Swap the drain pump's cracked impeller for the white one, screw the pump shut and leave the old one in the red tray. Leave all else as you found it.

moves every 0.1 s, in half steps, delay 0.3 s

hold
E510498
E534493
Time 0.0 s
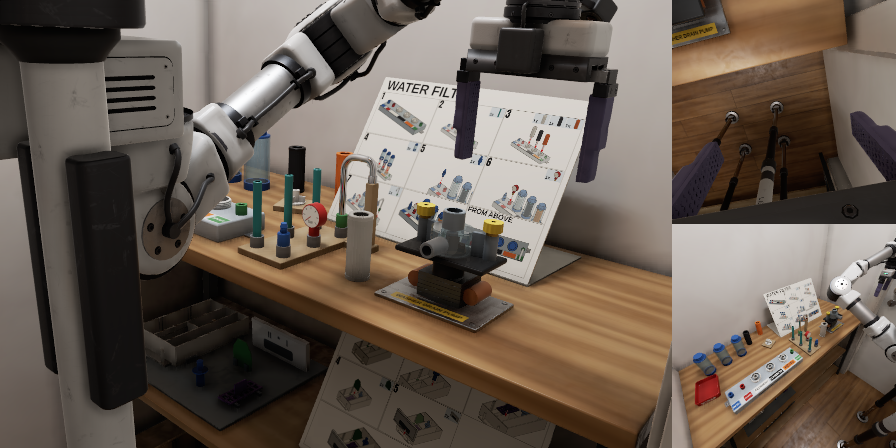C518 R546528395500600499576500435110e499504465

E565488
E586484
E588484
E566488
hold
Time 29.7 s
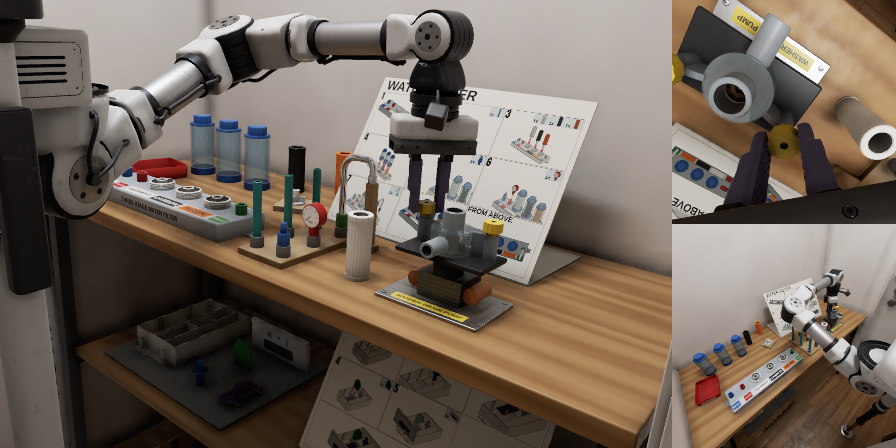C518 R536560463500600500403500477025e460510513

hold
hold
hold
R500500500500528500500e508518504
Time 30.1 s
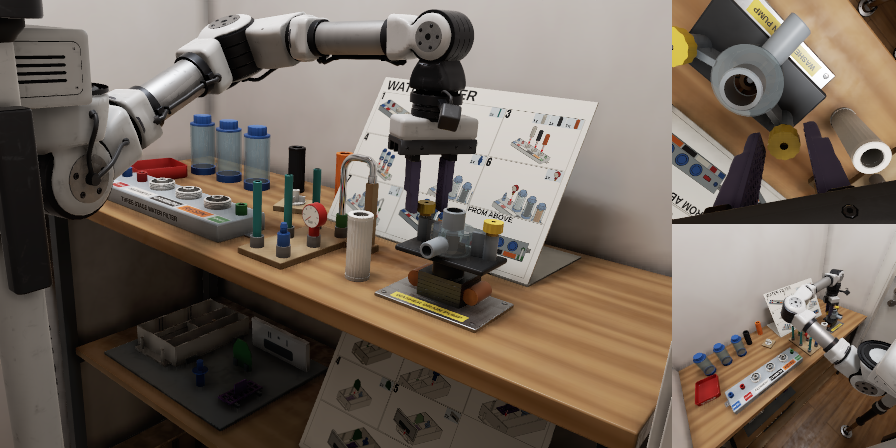C518 R536560463500600500404500472035e460510513

R500500500500558500500
R500500500500588500500
R500500500501606502500
R500500500501618502500
R502500499500620500500
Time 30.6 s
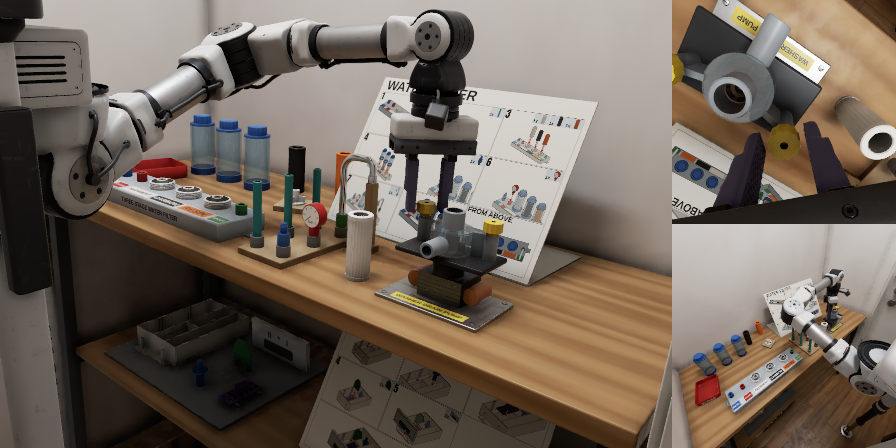C518 R536560463500600500400500497035e461513514

R500500500500618500500
R500500500500618500500e504512502
R500500500500618500500e500500500
R500500500500618500500
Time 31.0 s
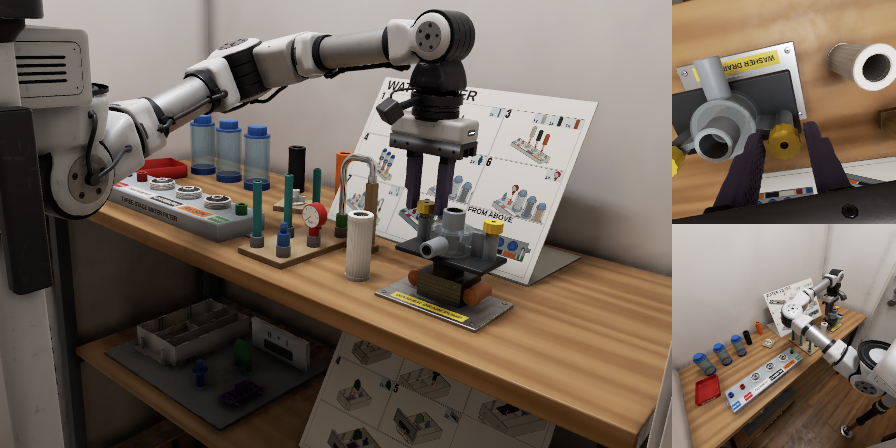C518 R536560463500600500437500578035e463520515

R500500500500618500500e500498500
R500502500500618500500
R500500500500618500500e500500500
R500500500501620502500e499494498
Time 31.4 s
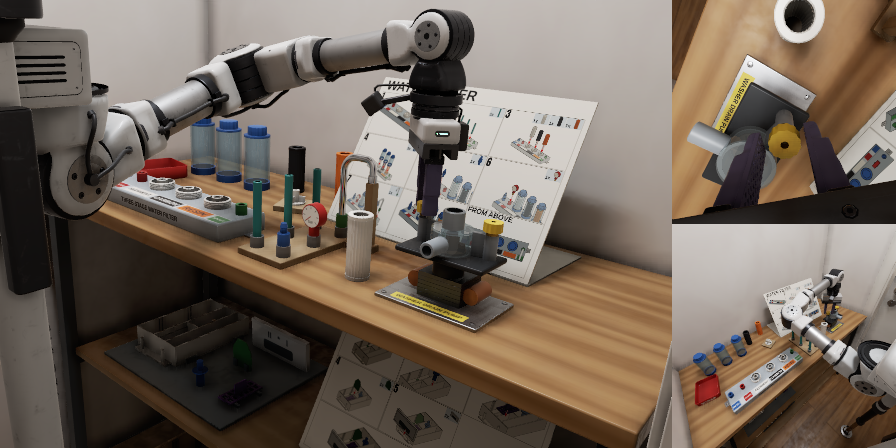C518 R536560463500600500505500600035e464520515

R501498502501620502500
R500498500500618500500e503506500
R500502500498618501500e496496501
R500500500498618501500
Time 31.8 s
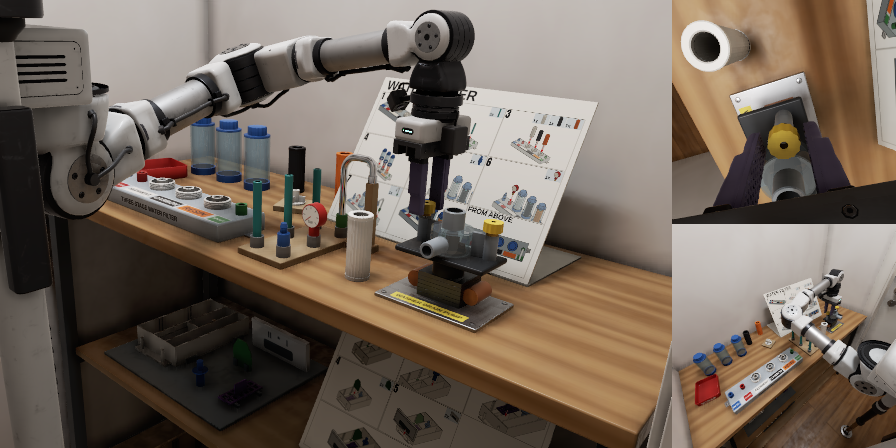C518 R536560463500600501584499554035e464520515

R500500500500618500500e500500500
R500502500500618500500e499494498
R500500500500618500500
R500498500501618502500e497494500
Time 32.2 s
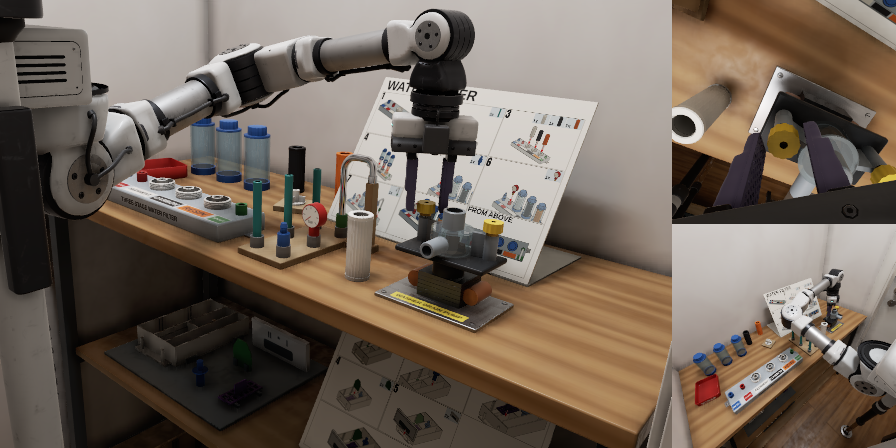C518 R536560463500600500597500475035e464521515

R500500500501620502500
R500500500500618500500e503506500
R500502500500610500500e498500501
R500500500500594500479e493488500
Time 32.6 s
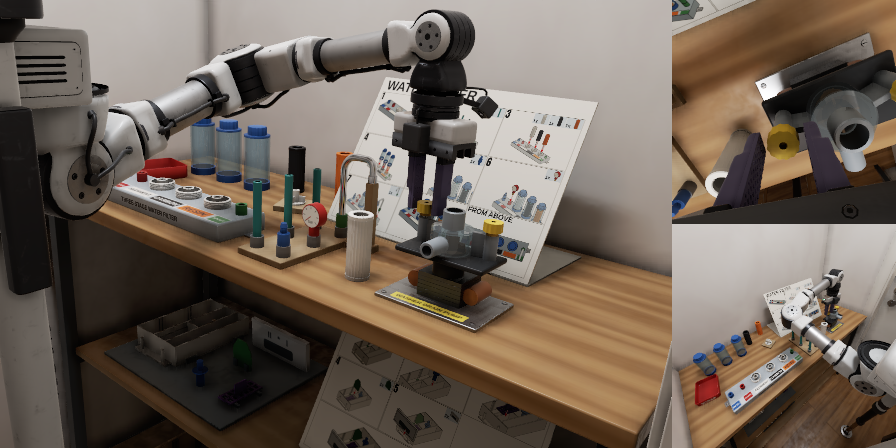C518 R536560463500600500555500417035e464520515

R500498500500560500500
R500500500500526500500
hold
hold
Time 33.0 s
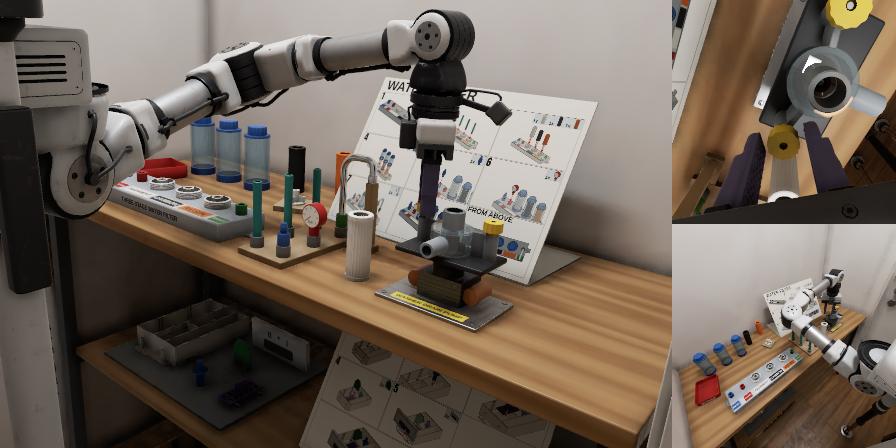C518 R536560463500600500486500401035e463520515

hold
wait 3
R500500500500472500500
R500500500500442500500
R500500500500412500500
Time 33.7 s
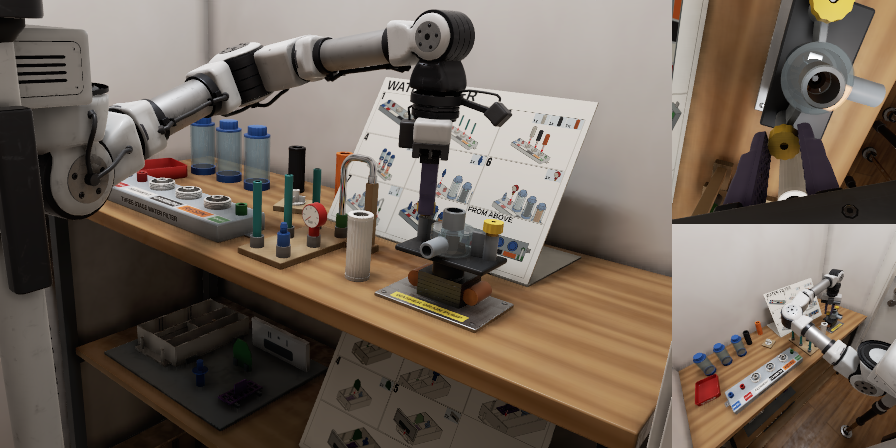C518 R536560463500600500481500402025e464520515

R500498500500396500500
R500498500500386500500
R499498498500384500500
R499498498500384500500e494480495
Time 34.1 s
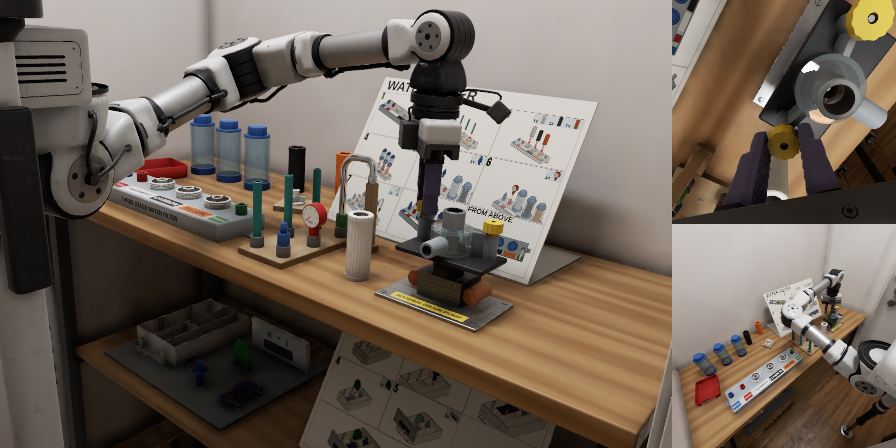C518 R536560463500600500526500403025e462516514

R499498498500384500500e498490497
R499498498500382500500e498490497
R500498500500382500500e500500500
R500498500502384499500e503504500
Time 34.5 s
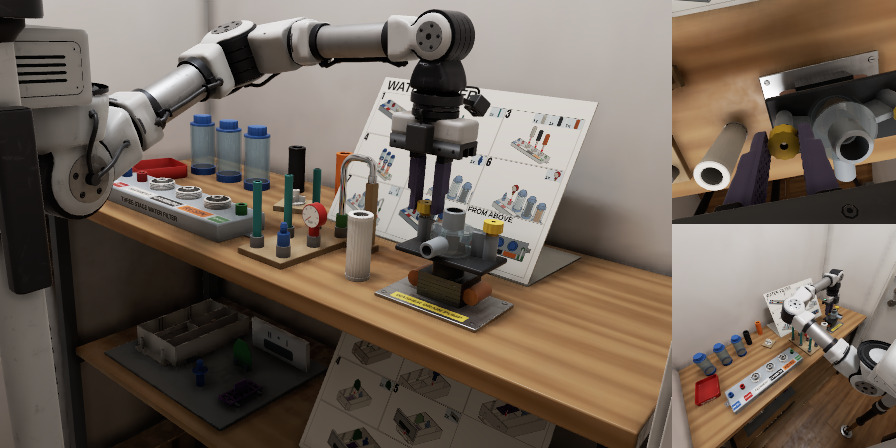C518 R536560463500600500583500444025e461512514

R502496499502384499500e504510502
R502496499500382500500
R502496499502382499500e500502500
R502496499502384499500
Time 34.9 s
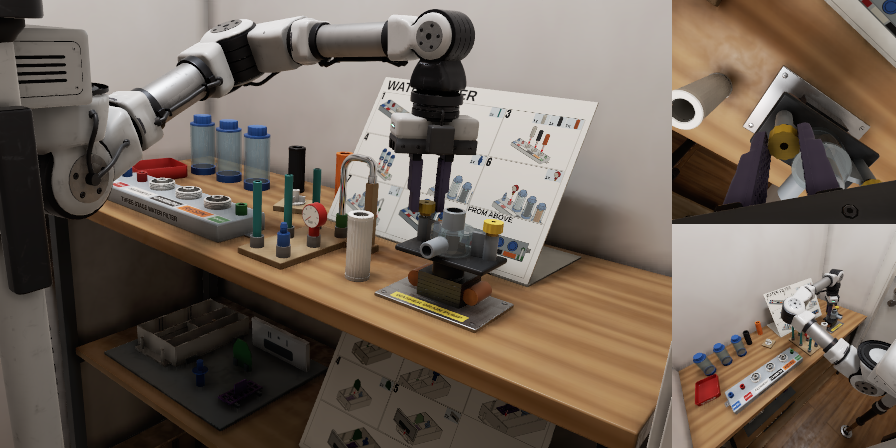C518 R536560463500600500595500532025e461512514

R502496499502384499500e501502502
R502496499502382499500e500498500
R502496499502382499500e500500500
R502496499502384499500e500500500
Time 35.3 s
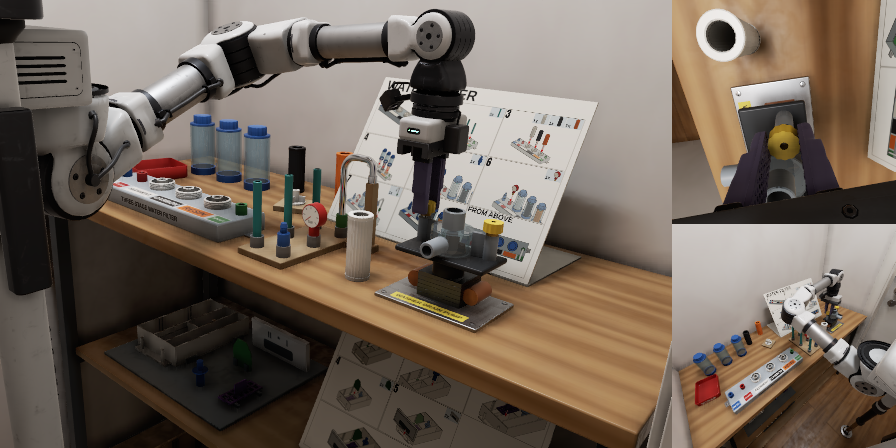C518 R536560463499600500550500587025e461512513

R502494499502384499500
R502494499502382499500e500500500
R500494500502382499500
R500494500502384499500e502500499
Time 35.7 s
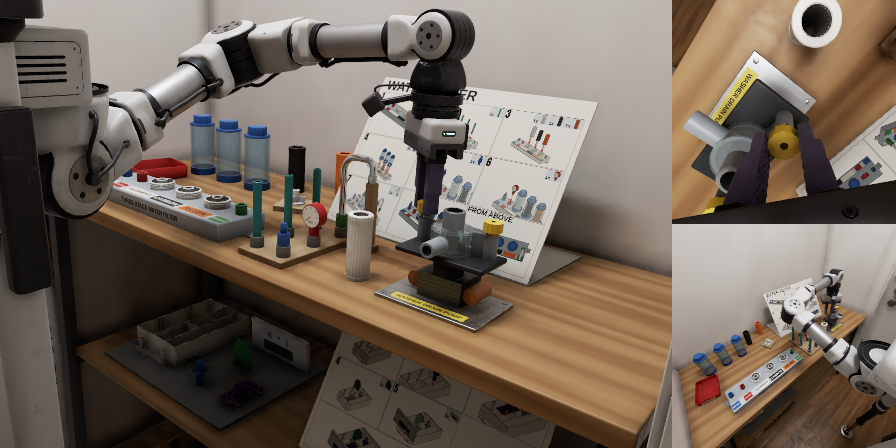C518 R536560463500600500461500592025e460511513

R500496500502384499500e502500499
R500500500500382500500e502500499
R501500502500384500500e502502499
R500500500500392500500
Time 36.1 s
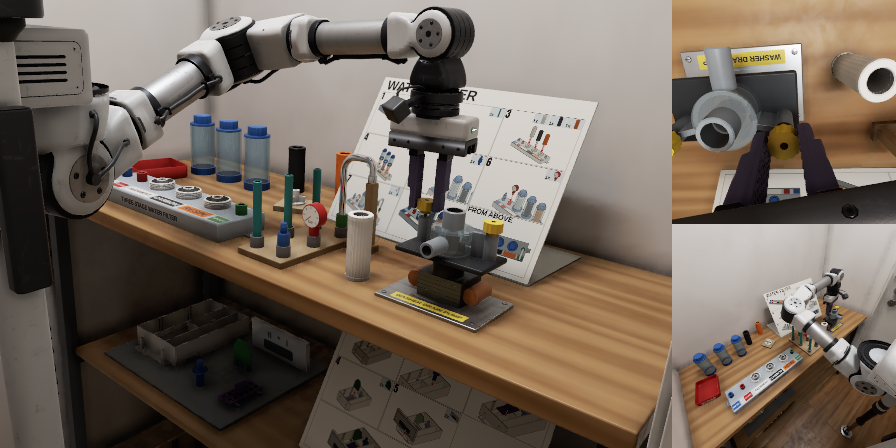C518 R536559463500600500406500534025e461511513

R500500500500406500500
R500500500500440500500e495484496
R500500500500474500500
hold
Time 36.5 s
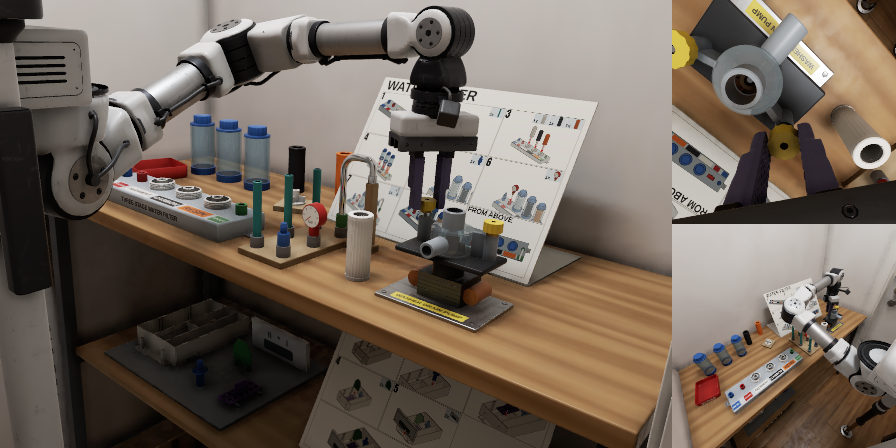C518 R536559463500600500406500465025e460511513

hold
hold
R500486500
R497474500500502500500
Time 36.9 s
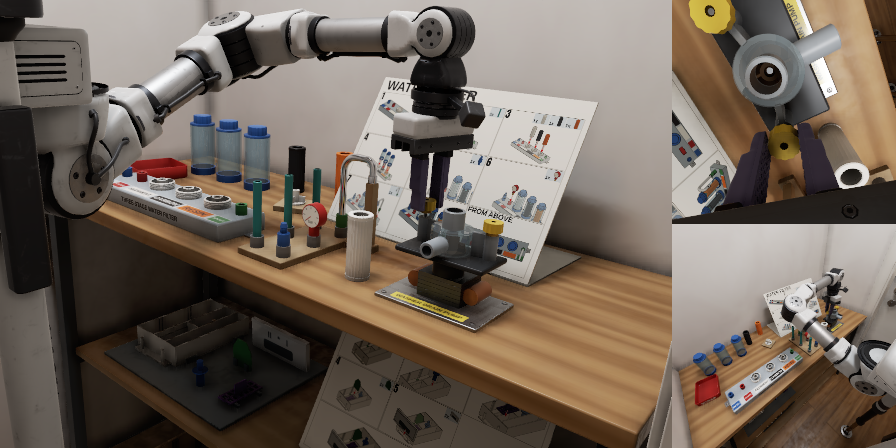C518 R536559463500600500419500441025e460509512

R491462494500506500500
R480460490500514500500
R458470481500528500500
R438486471500542500500
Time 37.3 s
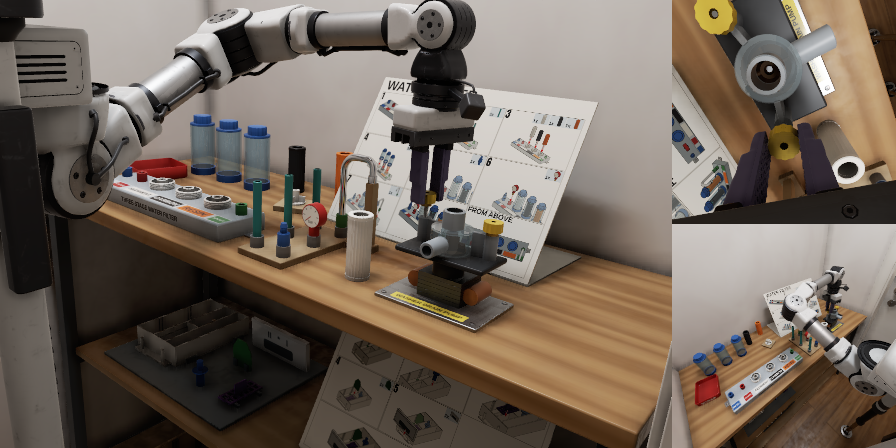C518 R535555463500600500419500442025e460507512

R422496463498552501500
R416504461500558503500e474520525
R424520465500552503500
R440538473501540502500
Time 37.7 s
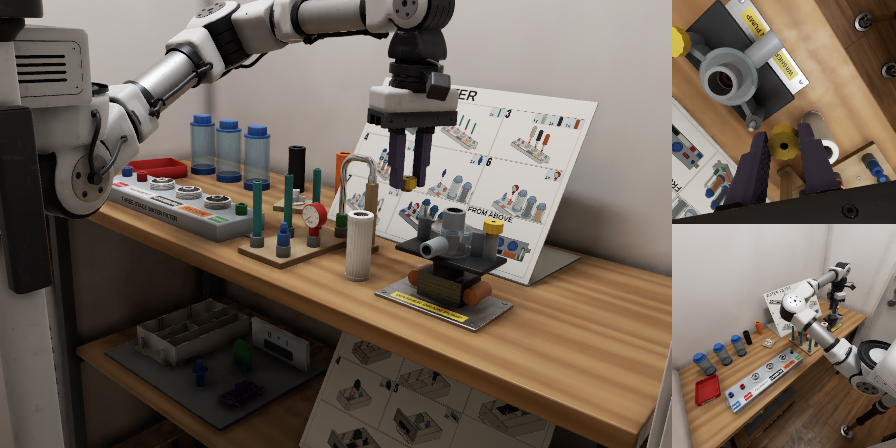C518 R526550458501600501408501462025e456505513

R461566482498526501500
R476592488498516501500
R489608496498508501500e506550518
R497610500e509552516
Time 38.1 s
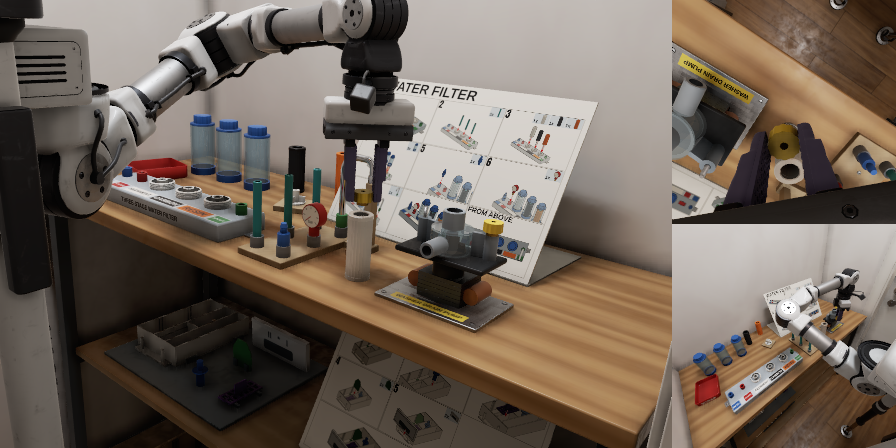C518 R512555452500600501400500494025e451509518

R500598500e510548513
R500580500
R500554500
R500534500502500499512
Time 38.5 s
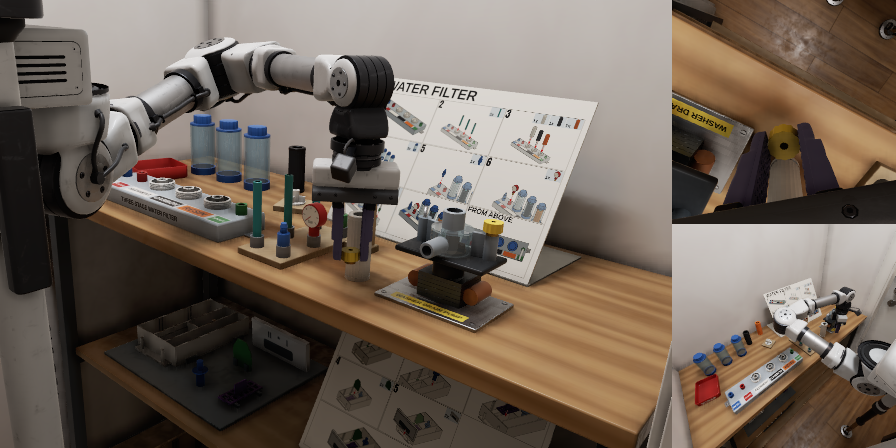C518 R510579451500600500400500499025e452521522

R500516500
hold
hold
hold
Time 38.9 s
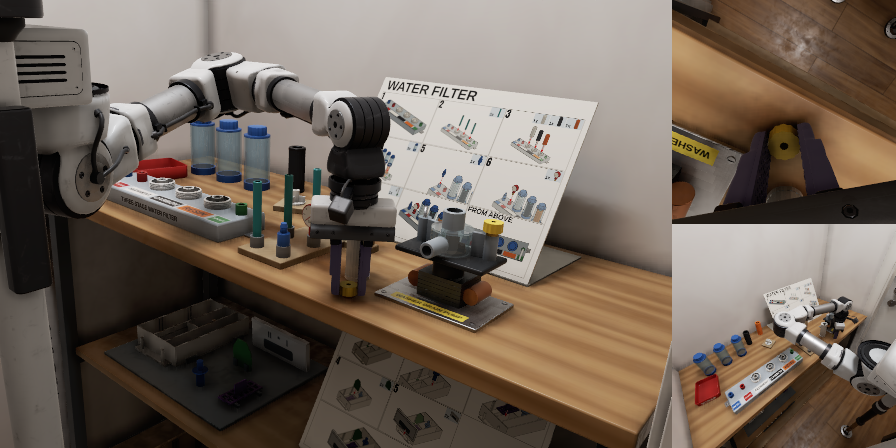C518 R509587451500600501400500499025e453524522

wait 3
R500488500
R500472500
R500444500
R500420500
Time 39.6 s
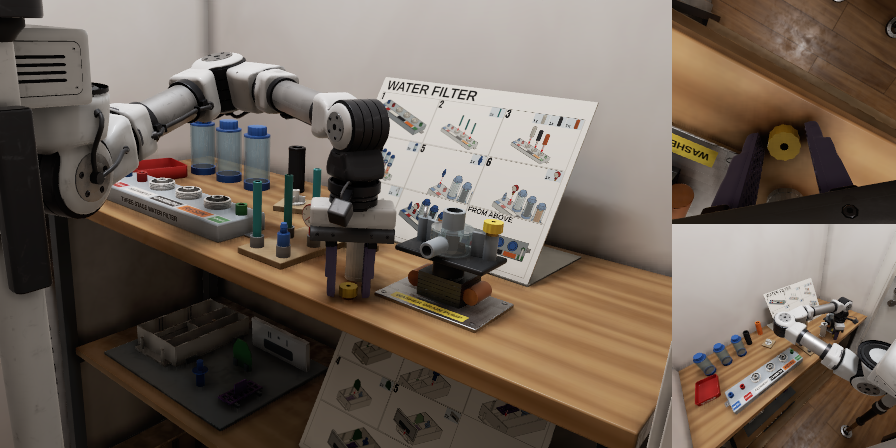C518 R509588451500600501400500499037e453524522

R500402500e491462492
R502396499498504501500e494464489
R507402500498522501500e503472488
R514416499500544500500e515484486
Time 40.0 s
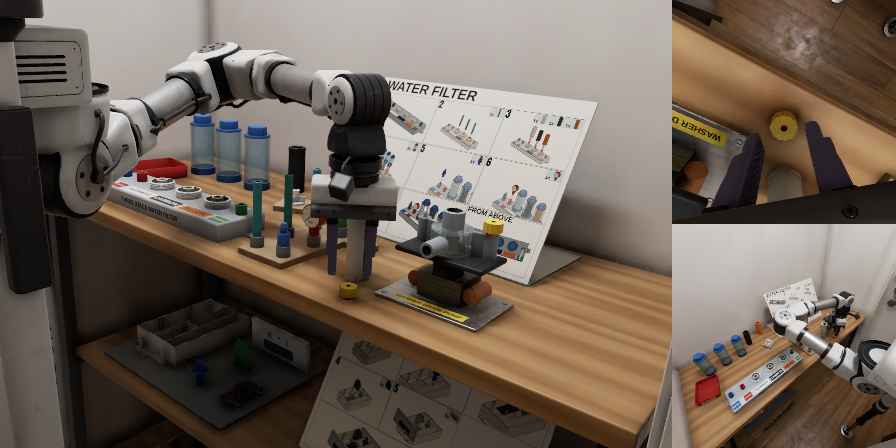C518 R509575451500600501400500499037e452517521

R520438497500564500500e528502487
R525458496500578500500e536516488
R527474500500586500500
R529484498500590500500e525502486
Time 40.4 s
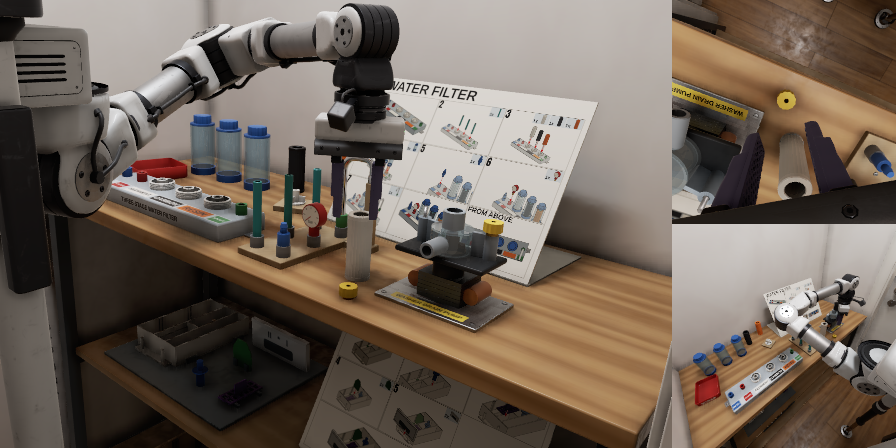C518 R511556451500600500402500519037e454514518

R528492497501590502500e522500486
R528494497500590500500e519494486
R528498497500592500500e519500488
R529500498500592500500e519500488
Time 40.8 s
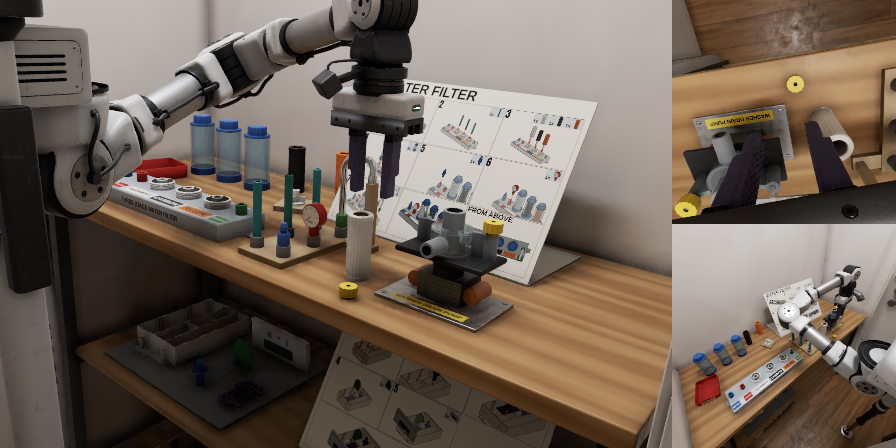C518 R516551450500600500425500566037e459516517

R528502497500592500500e516496488
R529500498500592500500e519502488
R529500498500592500500e519504488
R529500496500592500500e518500487
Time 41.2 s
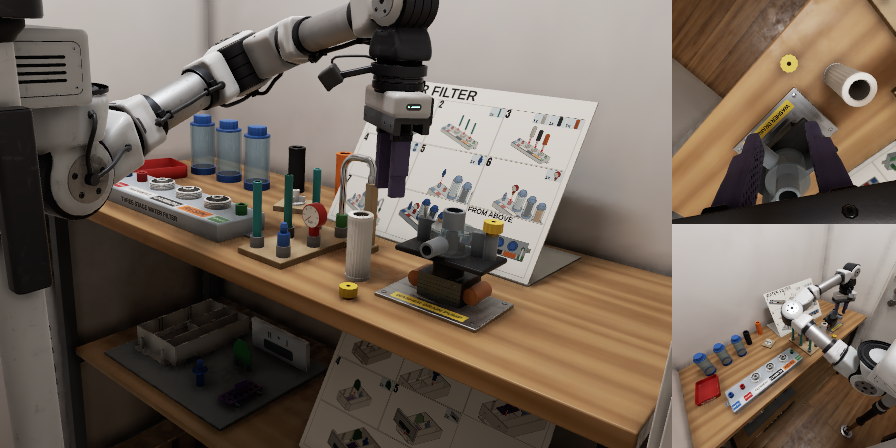C518 R523550450500600500488500599037e464516513

R529500498500592500500e519504488
R528498497500592500500e516500488
R529500498498592501500e515496486
R529500496500592500500
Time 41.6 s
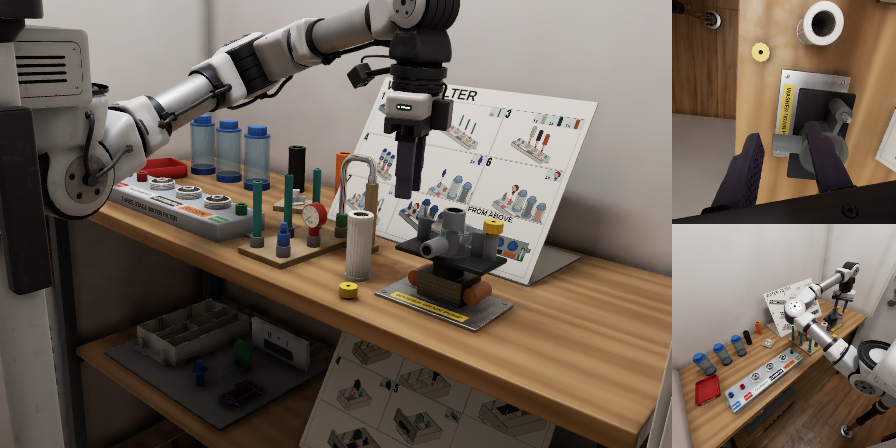C518 R529550449500600500550500586037e468516511

R528500497500592500500e520508487
R528500497499592498500e515498486
R529500498500592500500e515500486
R529500498500592500500e519506486
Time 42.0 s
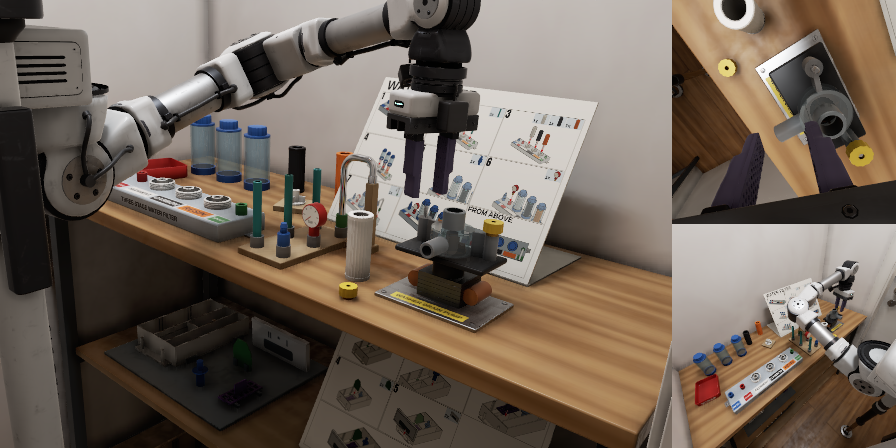C518 R534550448500600500592500539037e472517508

R529500498500592500500e516498485
R529500498500592500500e514494485
R528498497500592500500
R529500496500592500500e517500482
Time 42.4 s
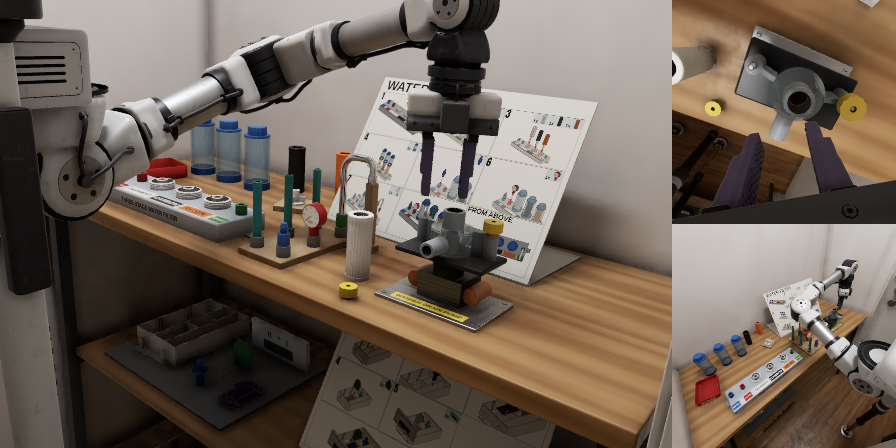C518 R539550448500600500598500483037e474517506

R529500496500592500500e512494483
R528500497500592500500e515500484
R528500497500592500500e521514484
R529504498500592500500e521518484
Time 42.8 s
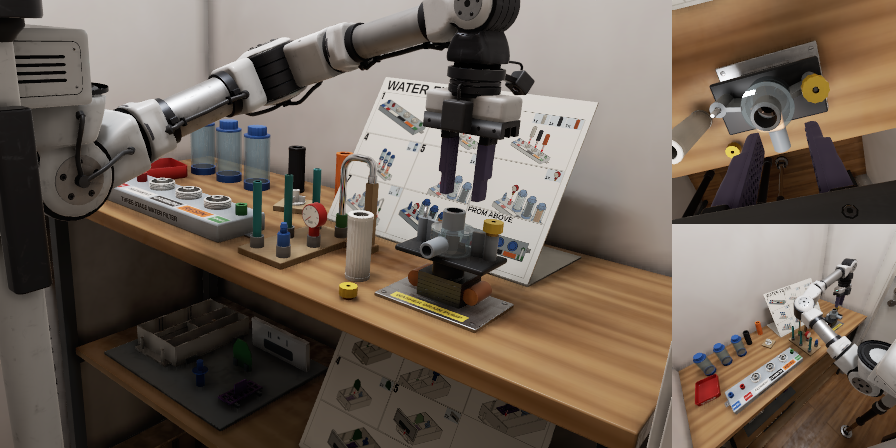C518 R545550447500600500568500427037e478517502

R529508498500590500500
R526518498500586500500
R520532497500568500500e509514496
R514544499500544500500e498500501
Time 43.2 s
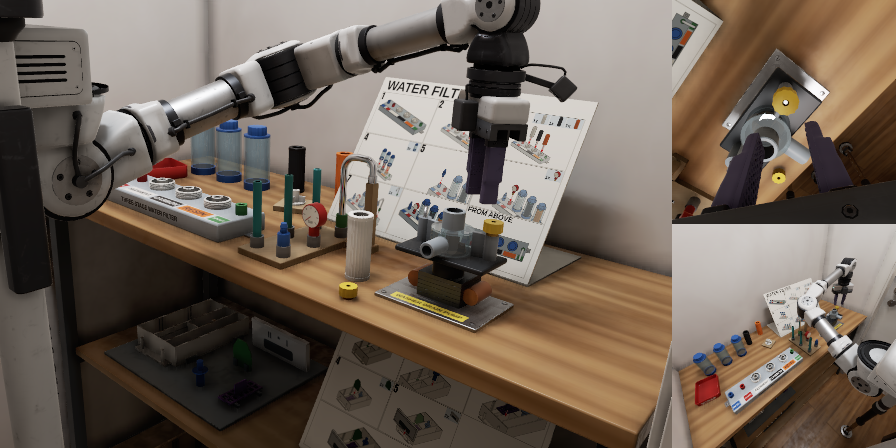C518 R552551447500600500502500400037e483519498

R506540501499520498500
R501528502499506498500
R500514500
R499506498500500500477
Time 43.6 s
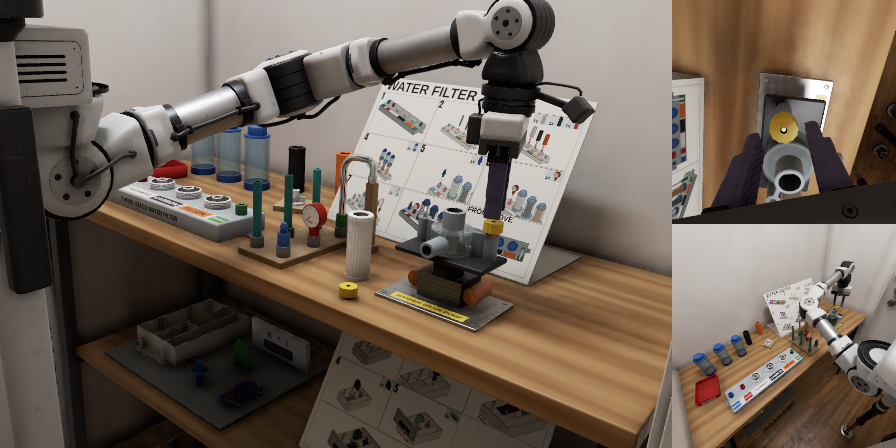C518 R556558446499600500461500408037e483521498

R499502498
R500502500
hold
hold
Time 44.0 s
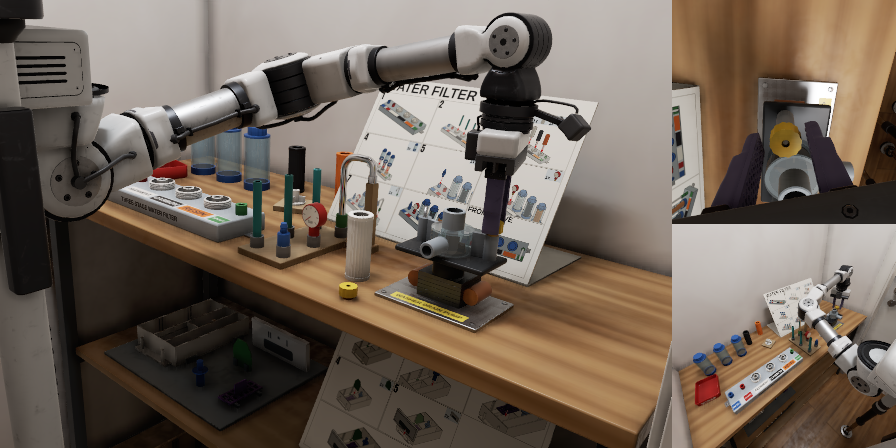C518 R555560446500600500460500408037e483522498

hold
hold
hold
R501500502500472500500
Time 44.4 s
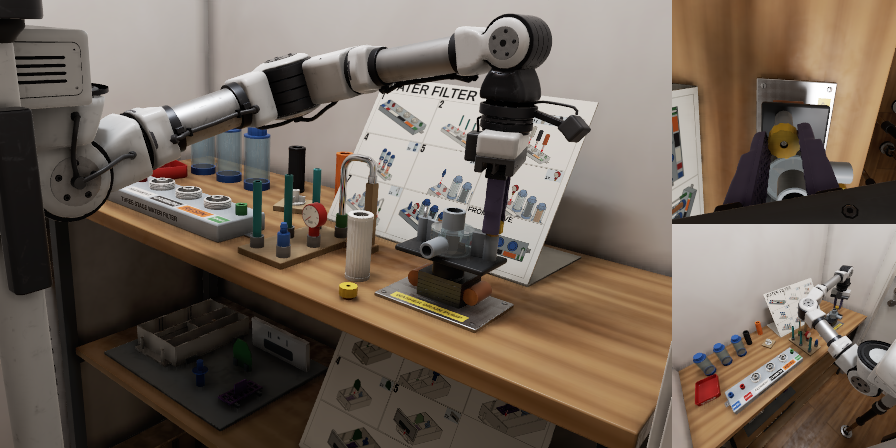C518 R555561446500600499460499408024e483522498

R501500502500442500500
R501500502500412500500
R501500502501394502500
R501500502501386502500
R501500502500384500500
